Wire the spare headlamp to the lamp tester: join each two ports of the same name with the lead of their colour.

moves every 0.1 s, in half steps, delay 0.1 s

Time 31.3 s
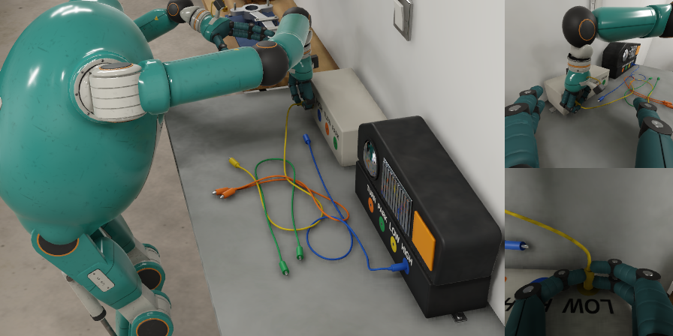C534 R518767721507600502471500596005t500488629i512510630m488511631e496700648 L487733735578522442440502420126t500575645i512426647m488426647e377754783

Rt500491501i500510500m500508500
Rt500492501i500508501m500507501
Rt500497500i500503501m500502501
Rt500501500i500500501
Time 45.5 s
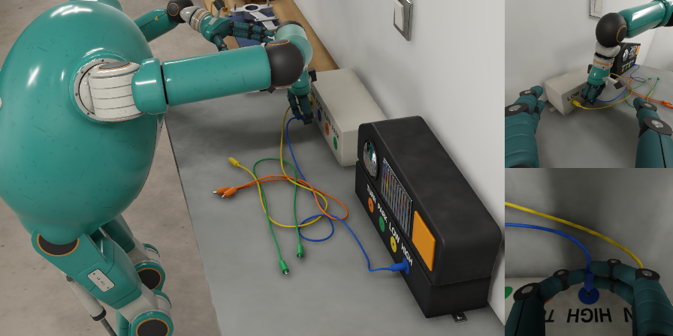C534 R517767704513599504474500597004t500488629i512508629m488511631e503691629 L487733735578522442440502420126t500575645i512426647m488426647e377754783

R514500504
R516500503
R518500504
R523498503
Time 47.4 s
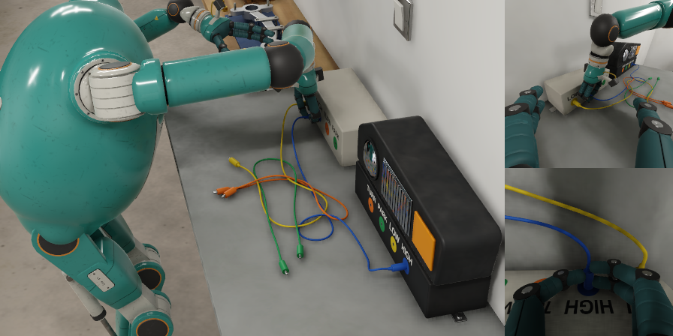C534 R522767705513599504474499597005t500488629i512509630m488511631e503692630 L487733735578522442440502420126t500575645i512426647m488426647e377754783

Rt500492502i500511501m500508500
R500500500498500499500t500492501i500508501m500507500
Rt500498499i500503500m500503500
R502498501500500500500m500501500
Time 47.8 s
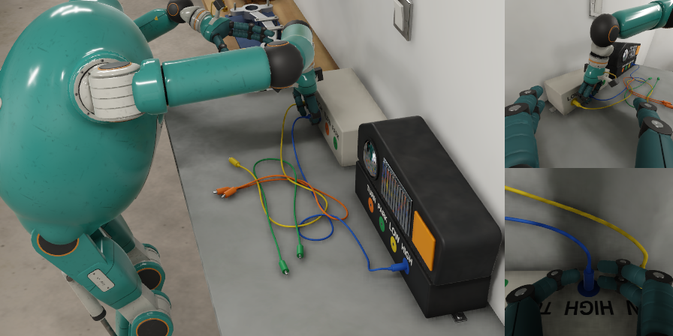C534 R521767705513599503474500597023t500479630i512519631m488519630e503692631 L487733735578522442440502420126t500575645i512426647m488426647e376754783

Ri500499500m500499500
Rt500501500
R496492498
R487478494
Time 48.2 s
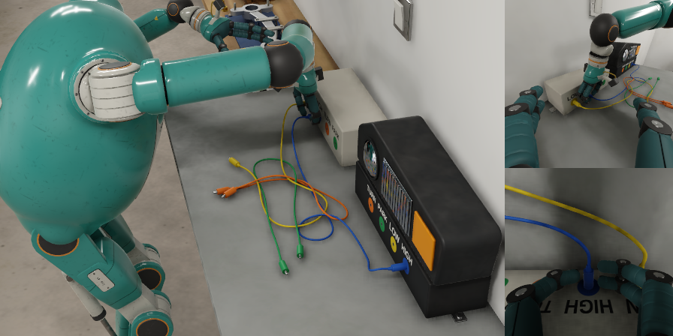C534 R522767705513599504474500597021t500480629i512519630m488519630e503692631 L487733735578522442440502420126t500575645i512426647m488426647e377754783

R483462475501504498500e505466469
R485454445502510496500e509454440
R489458430505520493500
R495474432507528490500
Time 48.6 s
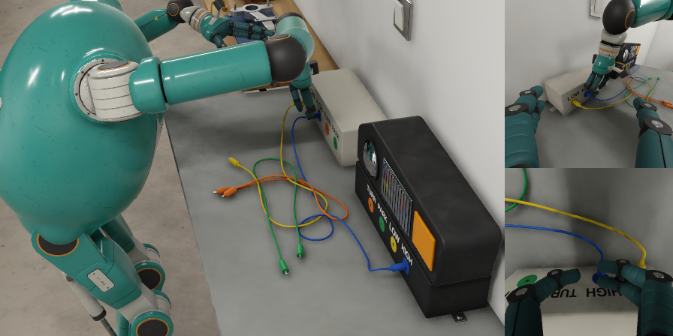C534 R519759697516599504479499598021t500480629i512519631m488519630e504685624 L487733735578522442440501420126t500575645i512426647m488426647e377754783

R503484438507532488500t500499500i500501500m500501500
R504492441507536488500
R504494441509536489500
R507496440508536491500t500499500i500501500m500501500
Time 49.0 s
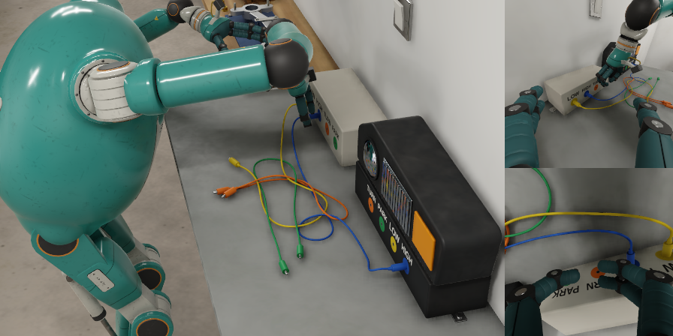C534 R519755683526596505504494600022t500480629i512519631m488519630e504681609 L487732735578522442440502420126t500575645i512426647m488426647e377755783

R508496438508536492500e492488448
R508496438509536493500
R505496439509536493500
R506498437509538495500
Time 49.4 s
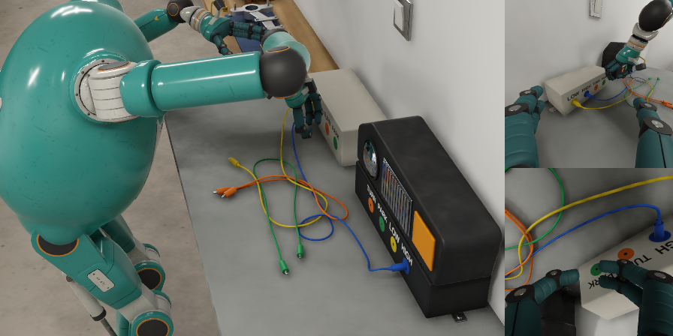C534 R521754669533594504531485594024t500479629i512520631m488520630e503679596 L487732735578522442440502420126t500575645i512426647m488426647e377755783

R506498437508538497500
R506500437506536501500
R506500437505536502500
R505498434507538503500e478492451
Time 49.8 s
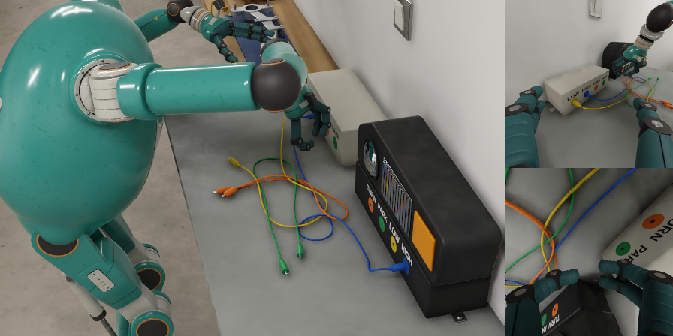C534 R522754655535594499556480581024t500479629i512520631m488520630e499679585 L487733735578522442440502420126t500575645i512426647m488426647e377755783

R505500434507538505500e477490453
R504500436505536509500
R503502438502536510500
R505500439502538510500
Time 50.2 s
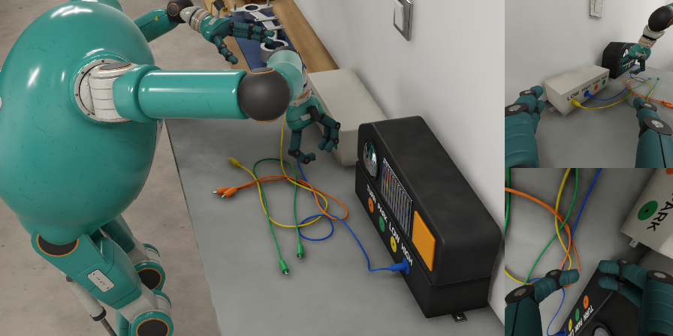C534 R523754640530595494577480560024t500479629i512520631m488520630e495678574 L487733735578522442440501420126t500575645i512426647m488426647e377755783

R505502439501536512500
R505502439503536514500
R503502438503536514500
R502502440500534515500
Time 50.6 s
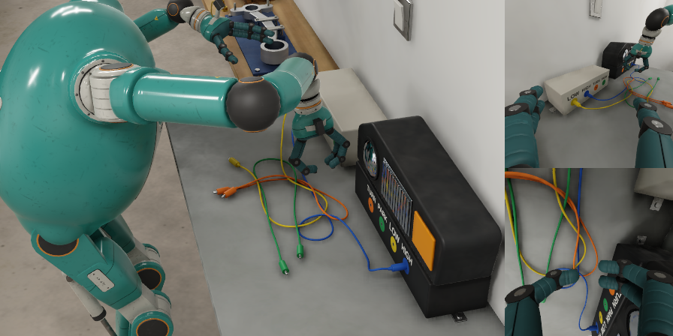C534 R524754627518598489592487536024t500479629i512520631m488520630e490678566 L487732735578522442440502420126t500575645i512426647m488426647e377755783

R503504438498534514500
R504504432498534514500e478494475
R503504434499526513500
R502502446499514506500
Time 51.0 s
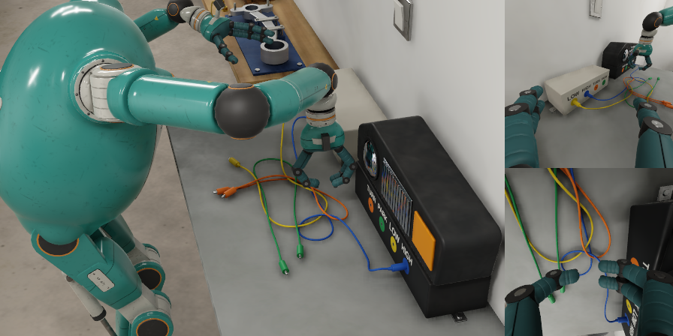C534 R524755612504599486599498511024t500479629i512520631m488520630e485678560 L487732735578522442440502420126t500575645i512426647m488426647e377754783

R501504463498506504500
hold
R501500498
hold
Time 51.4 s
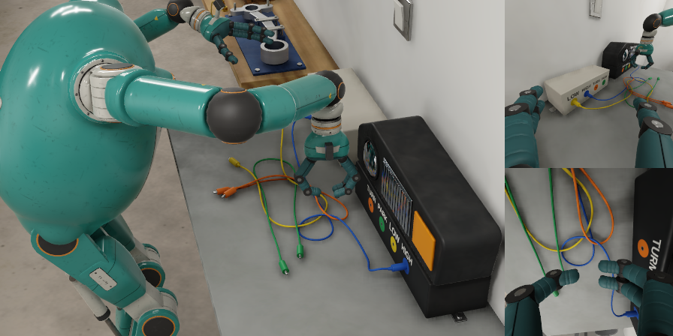C534 R524755606501599485600500507024t500479629i512520631m488520630e482678556 L487733735578522442440502420126t500575645i512426647m488426647e377754783

hold
B496498495
B487492482
B478485468
B475483463
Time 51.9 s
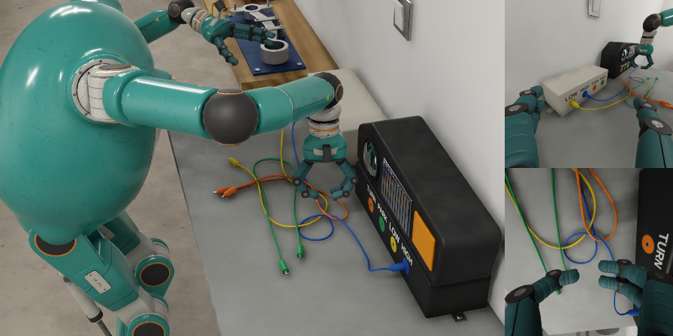C534 R522756602500599485600501505024t500479629i512520631m488520630e477678553 L487733731577522440438501421126t500575645i512426647m488426647e377754781

B481487472
hold
hold
hold
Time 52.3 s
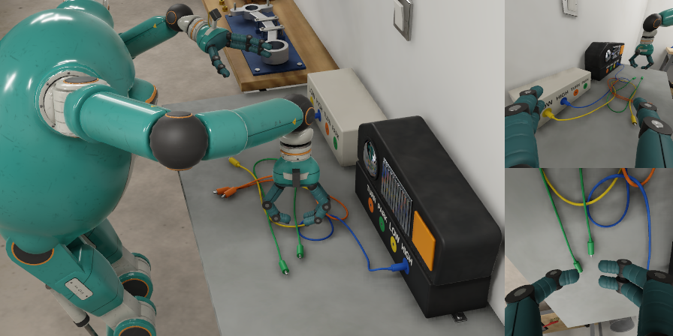C534 R508755584500599486600500497024t500479629i512520631m488520630e461678539 L484732715572522434432502426126t500575645i512426647m488426647e380754775

hold
hold
hold
hold
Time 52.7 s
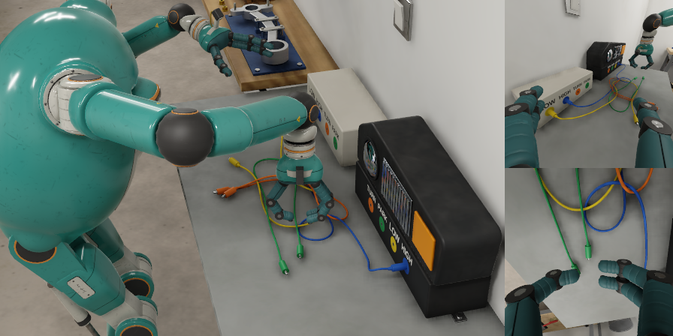C534 R509755585499599485600500497024t500479629i512520631m488520630e462678540 L485732717572522434433502426126t500575645i512426647m488426647e380754776

hold
hold
R500520500
R499542502
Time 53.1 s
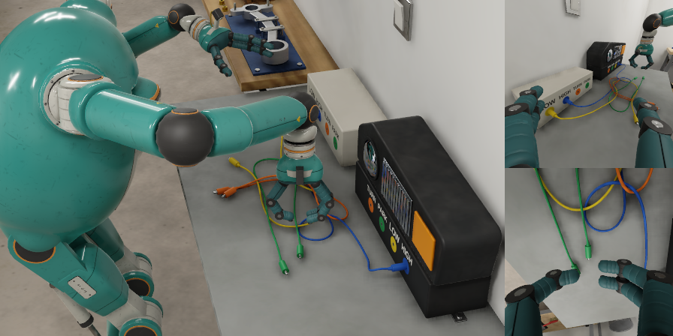C534 R510755585499599485600500497024t500479629i512520631m488520630e462678540 L485732717572522434433502426126t500575645i512426647m488426647e380754776

R500550500
R500548500
R499548502
R499548502
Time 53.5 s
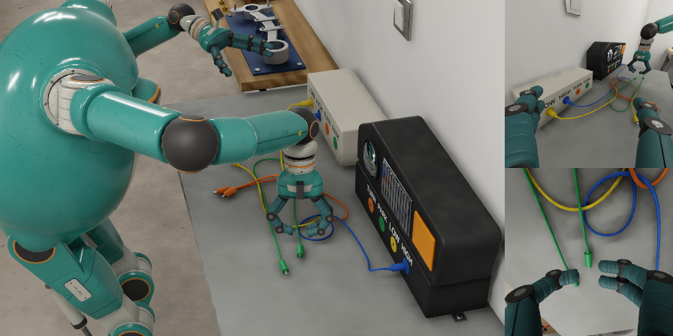C534 R510765586499599485600500497024t500479629i512520631m488520630e464682541 L485733717572522434433502426126t500575645i512426647m488426647e380754776

R500540500
R500530500t500505500i500496500m500496500
R500520500i500495500m500495500
R500512500t500505500i500495500
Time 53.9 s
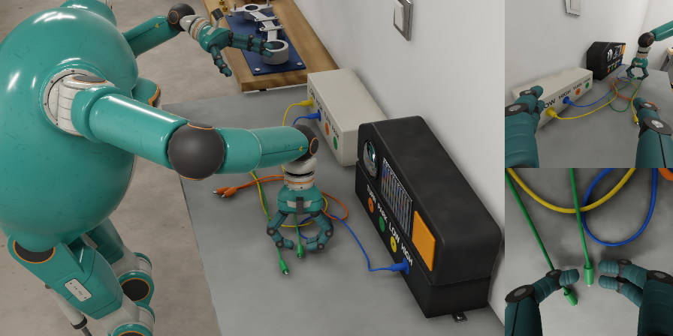C534 R509774586499599485600500497022t500480629i512520631m488519630e466686542 L485732717572522434433502426126t500575645i512426647m488426647e380754776

Rt500503500i500495500m500495500
R500504500t500503500i500495500m500495500
Rm500495500
Rt500498500i500496501m500498500
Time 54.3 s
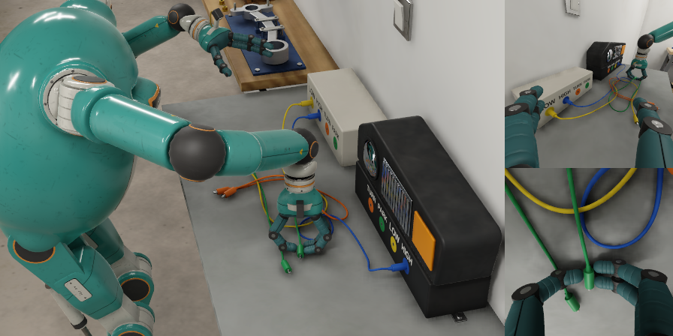C534 R510775586500599485600500497011t500485629i512513630m488513631e466686542 L485732717572522434433502426126t500575645i512426647m488426647e380754776

R498502499t500498500i500496501m500501500
Ri500496501
Ri500496501
Rt500506497i500497499m500495498
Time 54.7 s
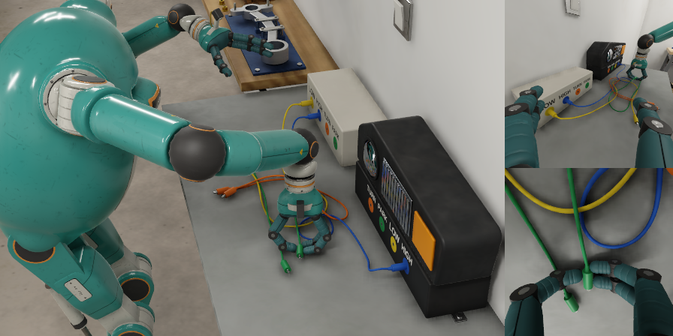C534 R510775586500599485600500497010t500483630i512509630m488513631e466686542 L485733717572522434433502426126t500575645i512426647m488426647e380754776

Rt500516491i500490494m500487493
Rt500524483i500484488m500480488
Rt500524482i500481487m500480487
hold
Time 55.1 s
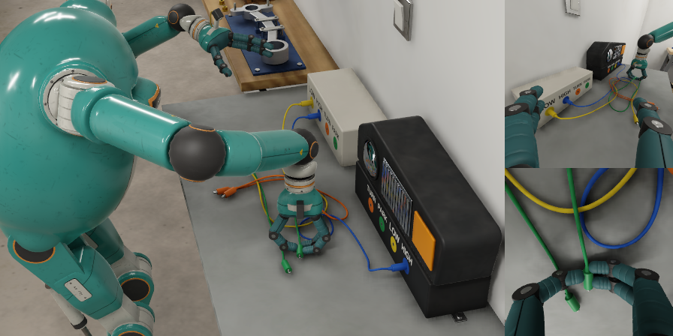C534 R510776586500599485600500497005t500486628i512508629m488511630e466686542 L485733717572522434433502426126t500575645i512426647m488426647e380754776

Rt500523482m500479487
Rt500523482
Ri500480487m500478486
R500500500
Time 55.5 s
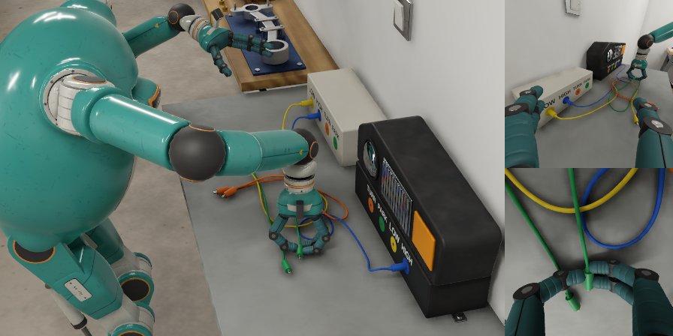C534 R510776586499599485600500497004t500488629i512508629m488511630e466686542 L485732717572522434433502426126t500575645i512426647m488426647e380754776

R500492500
R502482501
R506468501t500524480m500478485
R508462501500494500500e497480501
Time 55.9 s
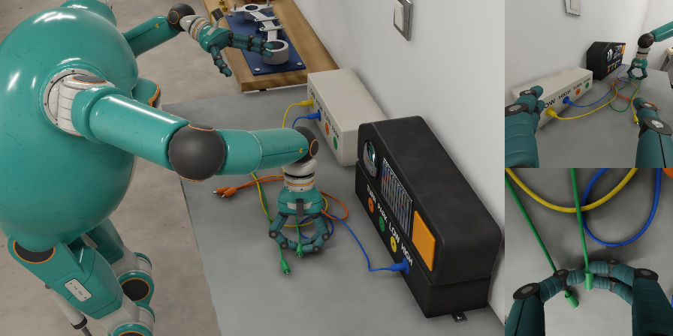C534 R510774586499599485600500497004t500488629i512507630m488511631e466686542 L485733717572522434433502426126t500575645i512426647m488426647e380754776

R510466502500480500500e497480501
R513472501500470500500e497486501
R513478501500464500500
R510482502500462500500
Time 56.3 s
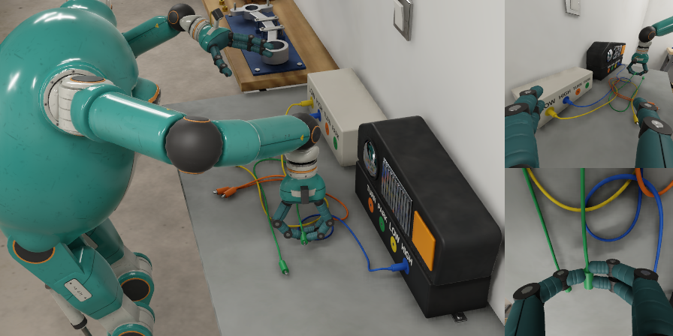C534 R512766586501599485599500510004t500488629i512507630m488511631e465682542 L485732717572522434433502426126t500575645i512426647m488426647e380754776

R510488502499462502500
R513486501499464502500
R514488502502464501500
R514490502502462501500
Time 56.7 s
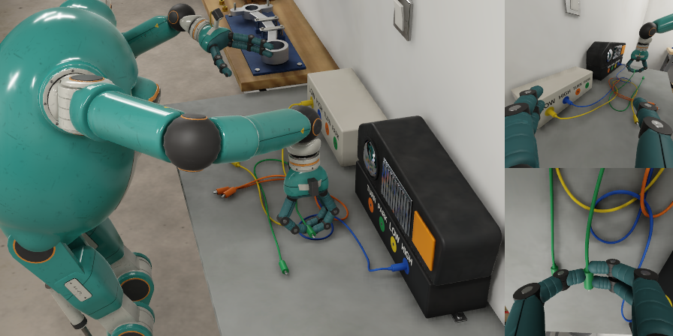C534 R514763587505599486592501538004t500488629i512507630m488511631e465681542 L485733717572522434433502426126t500575645i512426647m488426647e380754776

R514492502500462500500
R516494503500462500500
R517496501500462500500
R519498502500464500500
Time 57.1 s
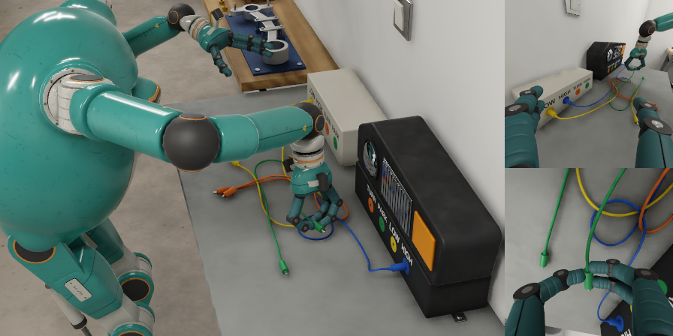C534 R517761587508599488580501560004t500488629i512507630m488511631e464681541 L485732717572522434433502426126t500575645i512426647m488426647e380754776

R518500504500464500500e503494503
R516502503500462500500
R518500504500462500500
R519500502499462502500
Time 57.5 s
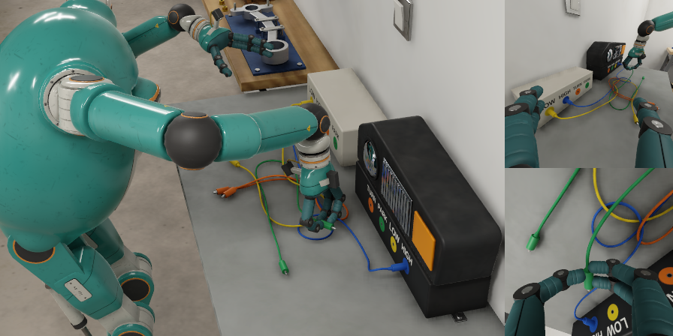C534 R522761588511599492557501583004t500488629i512507630m488511631e465681542 L485733717572522434433501426126t500575645i512426647m488426647e380755776

R517504501499462502500
R518504504502462501500
R518504504502462501500
R517504501500464500500
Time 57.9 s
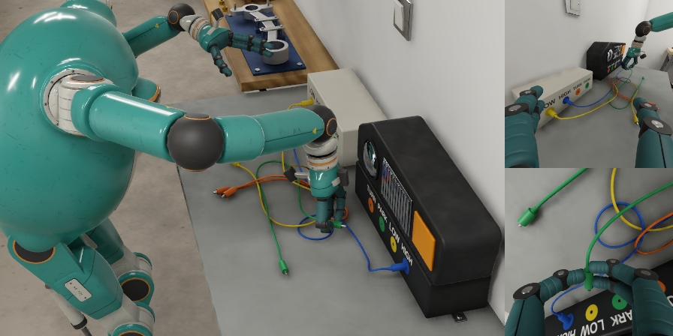C534 R526761589512599495530501595004t500488629i512507630m488511631e466682543 L485732717572522434433502426126t500575645i512426647m488426647e380754776

R516506503500464500500
R516506503500462500500
R516506503500462500500
R518508504500462500500
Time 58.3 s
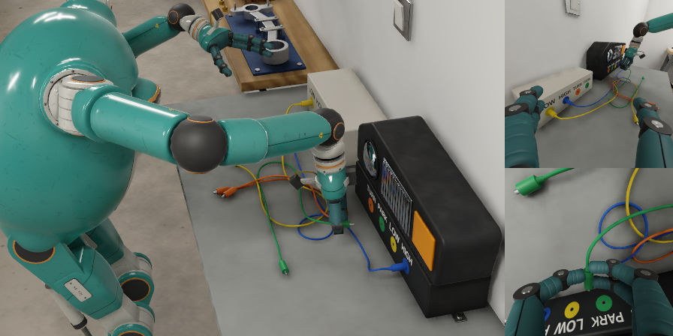C534 R530763589513599499502500600004t500488629i512507630m488511631e467684544 L485732717572522434433502426126t500575645i512426647m488426647e380754776

R521512503500464500500
R524514504500470500500e515504515
R528516506500482500500e518508519
R524514504e515512515
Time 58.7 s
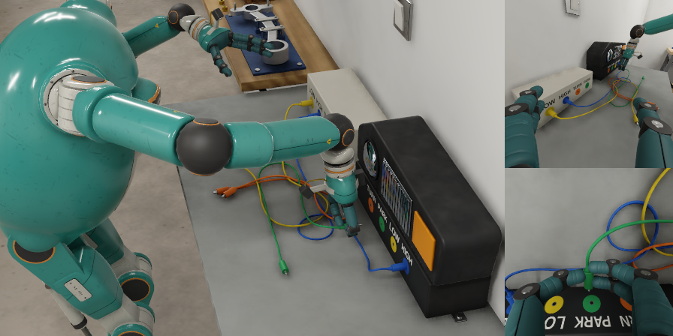C534 R534765590512599503476500597004t500488629i512507630m488511631e470685546 L485732717572522434433502426126t500575645i512426647m488426647e380754776

R513510501e508508508
R504502500500500500500
hold
hold
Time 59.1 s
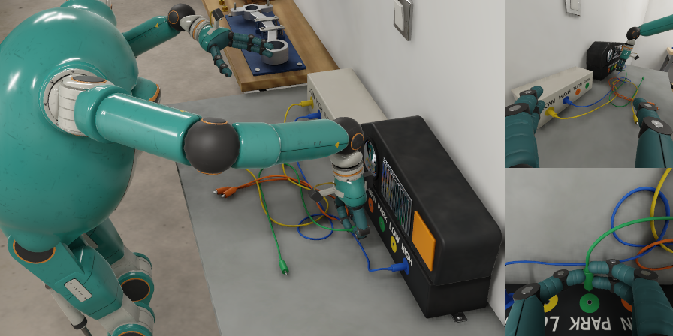C534 R538767591512599503473500596004t500488629i512507630m488511631e472687548 L485733717572522434433502426126t500575645i512426647m488426647e380754776

hold
R509500504499504502500
R520498509499506502500
R524498510501504503500
R524500506
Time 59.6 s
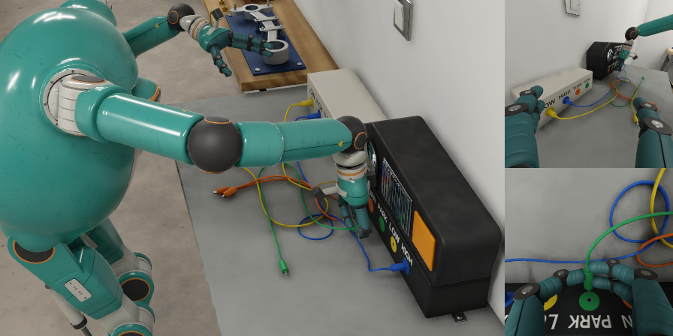C534 R540767592511599503475500597004t500488629i512507630m488511631e474688550 L485732717572522434433502426126t500575645i512426647m488426647e380754776

R520500504
R516500503
R514500502
R514500502
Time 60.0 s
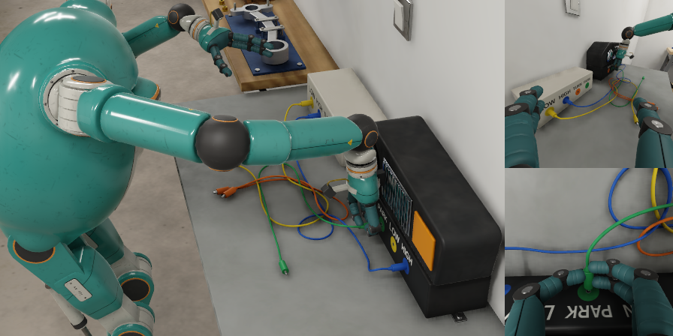C534 R544767593510599503476499597004t500488629i512507630m488511631e477689554 L485732717572522434433502426126t500575645i512426647m488426647e380754776

R518498504
R520500504
R524498506
R522498505
